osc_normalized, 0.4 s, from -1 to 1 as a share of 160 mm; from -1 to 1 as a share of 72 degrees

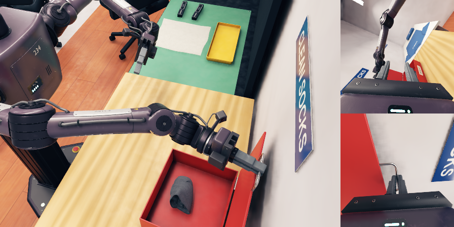R 872 -175 379, 96 -28 -2, 2 -1 100, 6. L 440 152 317, 14 -99 0, -32 -5 -95, 40. Base. Camera 754 -529 961, -18 61 -77, 96 28 0

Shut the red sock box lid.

[-0.565, 0.063, -0.058, 0.008, 0.051, -0.001, 1.00, -0.006, -0.001, 0.002, 0.000, 0.000, 0.000, 0.27, -0.003, 0.000, 0.000]
